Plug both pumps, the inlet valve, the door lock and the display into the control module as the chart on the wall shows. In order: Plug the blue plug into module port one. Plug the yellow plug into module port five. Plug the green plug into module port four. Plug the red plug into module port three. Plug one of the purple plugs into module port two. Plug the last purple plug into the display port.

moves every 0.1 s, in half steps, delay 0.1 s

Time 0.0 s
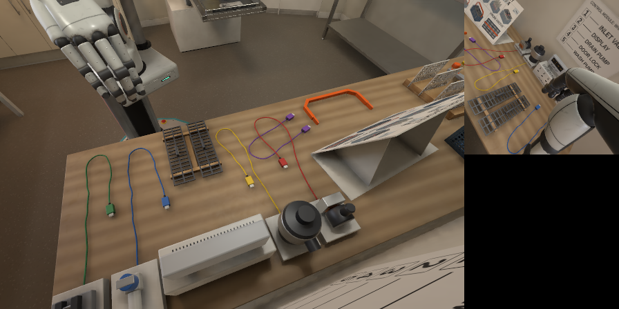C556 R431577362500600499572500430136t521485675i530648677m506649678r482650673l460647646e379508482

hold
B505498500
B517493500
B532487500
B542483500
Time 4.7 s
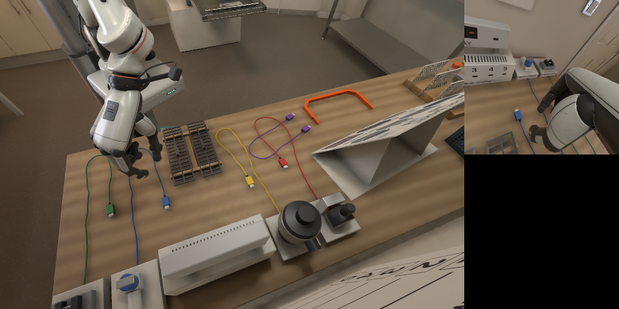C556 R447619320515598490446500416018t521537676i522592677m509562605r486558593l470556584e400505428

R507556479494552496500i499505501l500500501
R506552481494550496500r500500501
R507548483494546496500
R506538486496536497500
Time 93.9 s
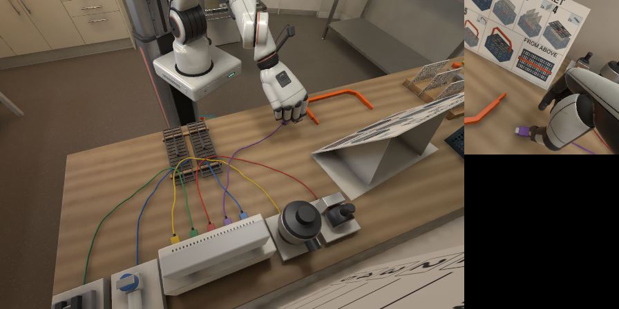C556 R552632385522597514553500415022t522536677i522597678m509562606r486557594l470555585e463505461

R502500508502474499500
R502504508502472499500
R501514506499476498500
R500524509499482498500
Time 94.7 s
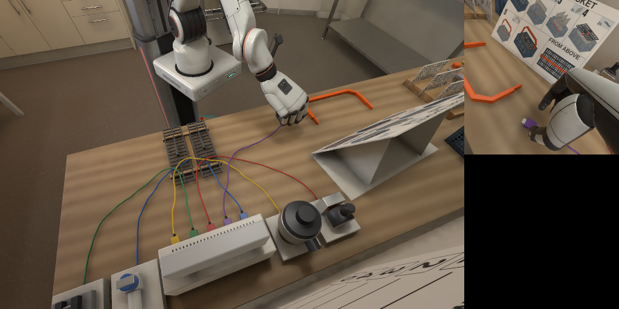C556 R552639388518596520574500433022t522536677i522597678m509562606r486557594l470555585e468506453

hold
hold
R498498501
hold
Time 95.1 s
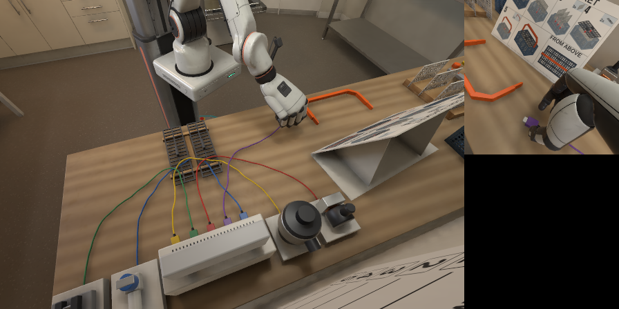C556 R552640389517597519574500433022t522536677i522597678m509562606r486557594l470555585e469506452

hold
R497504504
R495508507
R493514508
R492516506
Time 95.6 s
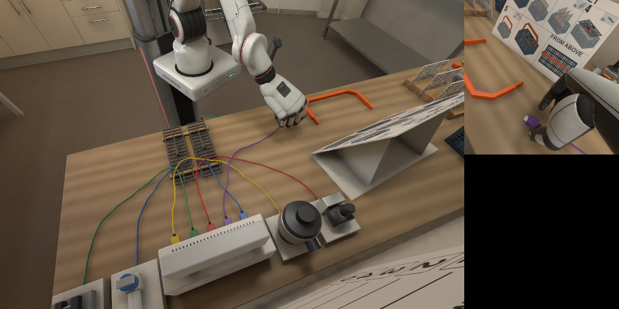C556 R552641389517597519574500433022t522536677i522597678m509562606r486557594l470555585e469506452

R495516503
R498512501
R500508500
R498504501
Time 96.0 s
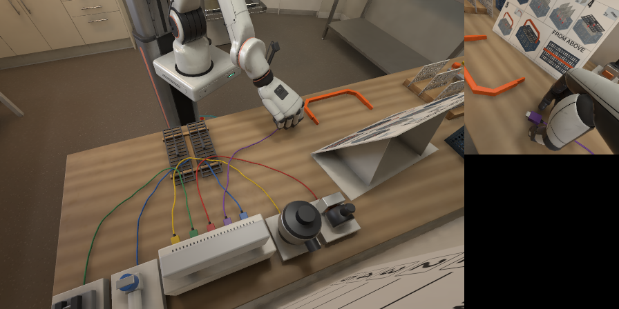C556 R551645390518597519574500433022t522536677i522597678m509562606r486557594l470555585e470507450

hold
R498500501
hold
hold
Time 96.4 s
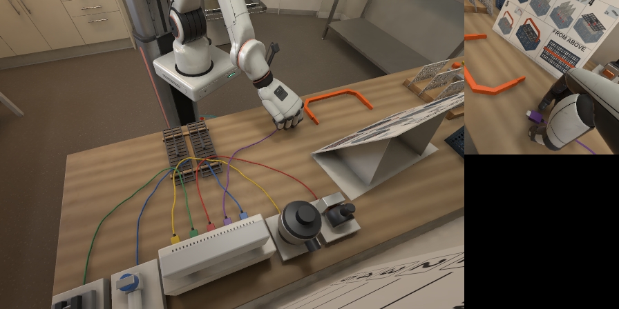C556 R551645390518597519574500433022t522536677i522597678m509562606r486557594l470555585e470507450

R500498500
R500496500
hold
hold
hold
